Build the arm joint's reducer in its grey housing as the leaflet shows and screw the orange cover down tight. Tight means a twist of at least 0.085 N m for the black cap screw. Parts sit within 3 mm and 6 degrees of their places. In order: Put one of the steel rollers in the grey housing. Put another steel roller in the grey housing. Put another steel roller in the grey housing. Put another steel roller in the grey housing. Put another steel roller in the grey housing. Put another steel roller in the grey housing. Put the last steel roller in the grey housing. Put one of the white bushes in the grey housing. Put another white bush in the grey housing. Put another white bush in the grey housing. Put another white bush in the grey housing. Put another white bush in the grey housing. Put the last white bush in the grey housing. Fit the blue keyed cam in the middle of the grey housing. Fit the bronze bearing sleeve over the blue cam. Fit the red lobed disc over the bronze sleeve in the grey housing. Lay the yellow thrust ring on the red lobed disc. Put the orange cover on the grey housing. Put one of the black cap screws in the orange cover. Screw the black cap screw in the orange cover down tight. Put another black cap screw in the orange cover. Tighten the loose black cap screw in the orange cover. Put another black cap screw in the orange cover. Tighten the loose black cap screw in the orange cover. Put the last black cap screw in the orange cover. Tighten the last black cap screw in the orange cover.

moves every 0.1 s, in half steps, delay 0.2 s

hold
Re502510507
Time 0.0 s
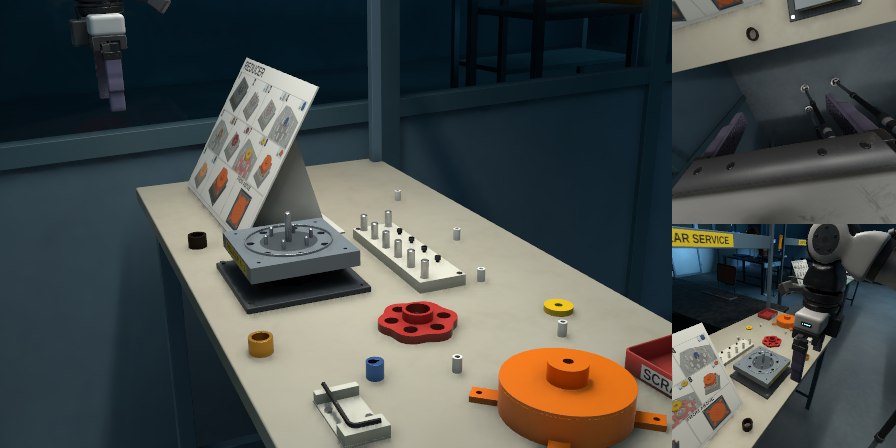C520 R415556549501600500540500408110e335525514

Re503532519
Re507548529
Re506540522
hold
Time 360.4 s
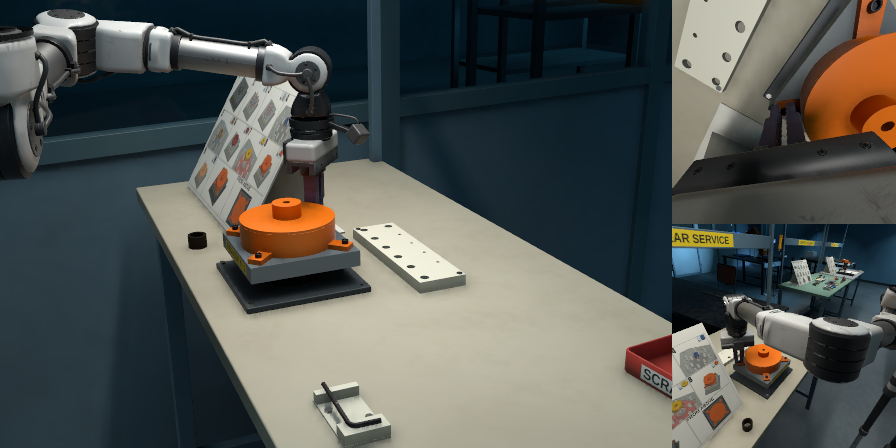C520 R489606558501600500460500408008e399535554

hold
hold
R500500500
R500500500500492500500
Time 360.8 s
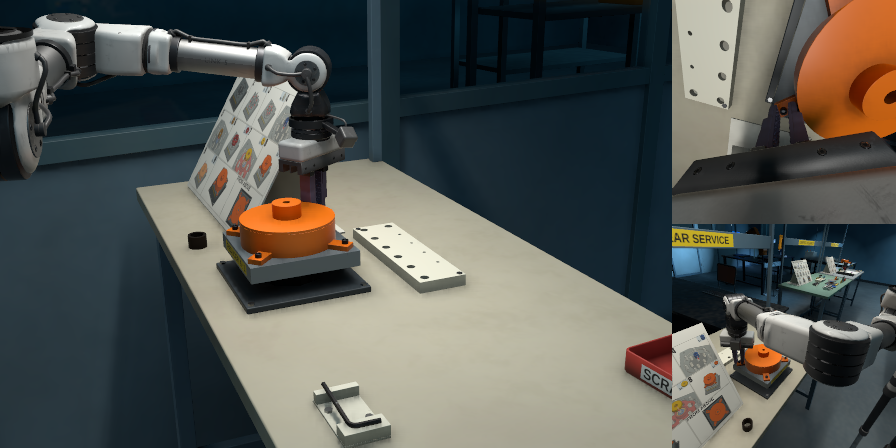C520 R488606558501600500442500419013e398536554

R500500500500458500500e504490499
R500500500500418500500
R500500500500394500500e507484498
R500502500500388500500
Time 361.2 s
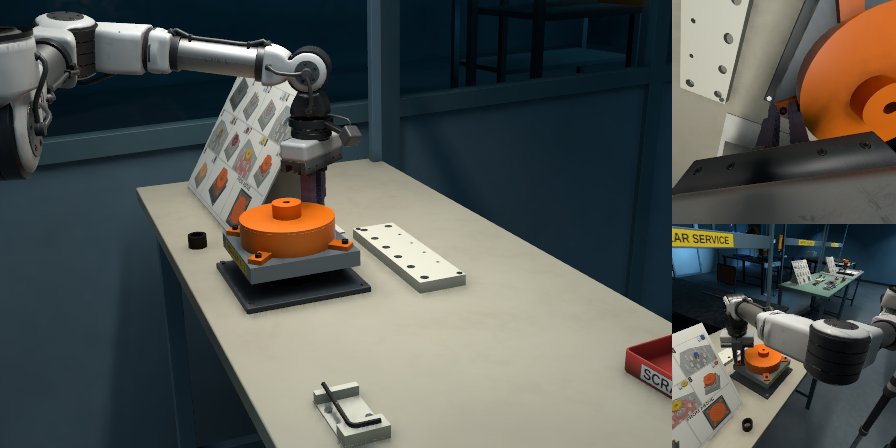C520 R488606558500600500457500410013e399536554

R500500500500388500500e505484497
R501500498500388500500
R501498498500388500500e505482497
R500500500500388500500
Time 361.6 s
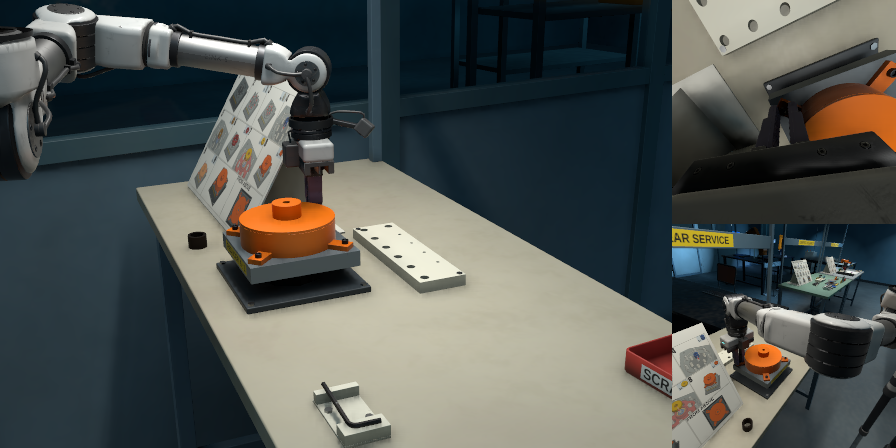C520 R488606558500600500533500405013e399533553

R500500500500388500500e507478496
R500500500500390500500
R502498501500390500500e505480495
R500500500500388500500
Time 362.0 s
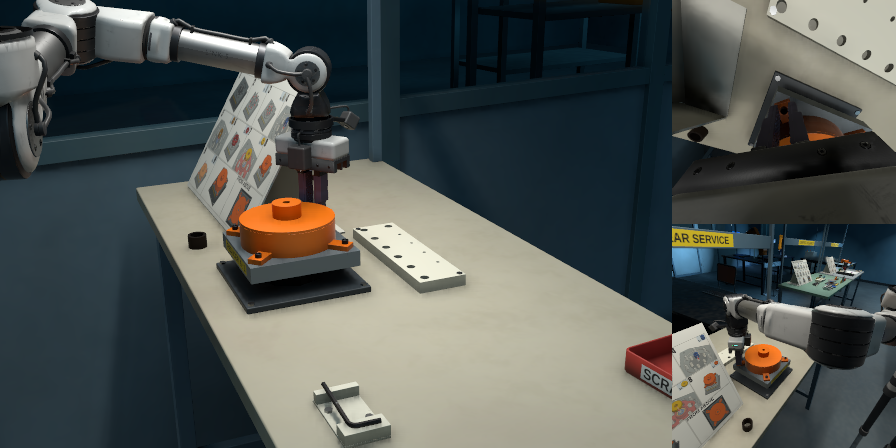C520 R488606558500600500590500456013e400530553

R500500500500388500500e505480495
R500500500500388500500
R500500500500388500500e508476494
R500502500500396500500
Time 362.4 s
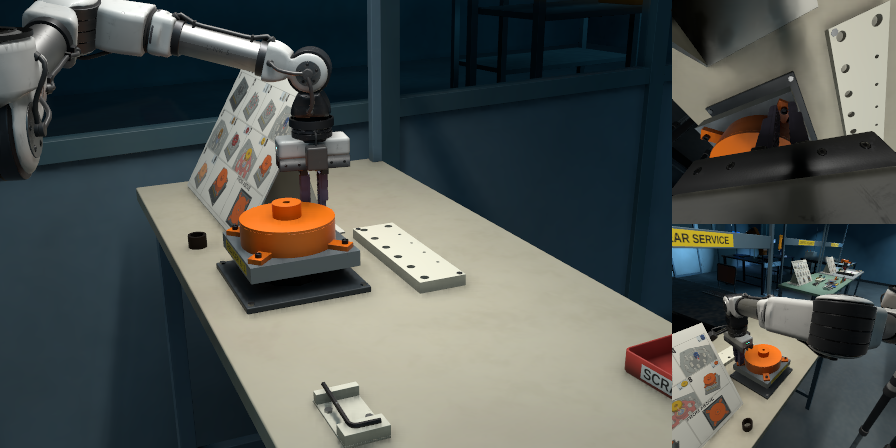C520 R489606558500600500595500531013e401526552

R501500498500432500500
hold
hold
R500500500500500500500
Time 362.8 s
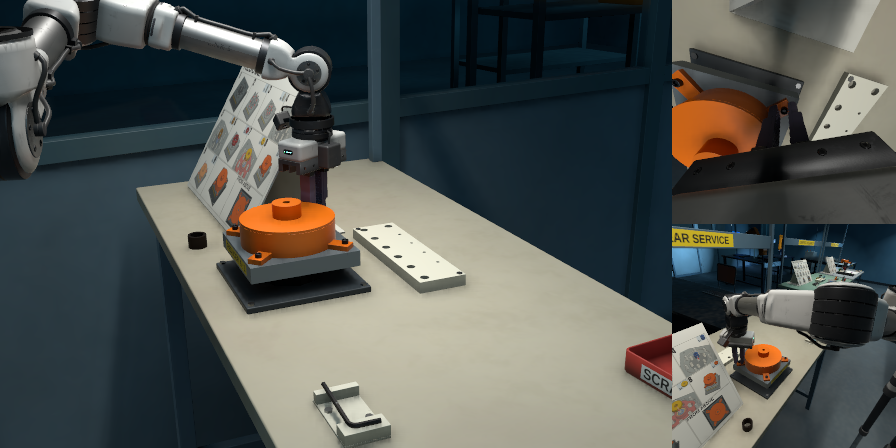C520 R489606558500600500561500579013e402522551

hold
hold
R500500500500500500487
hold
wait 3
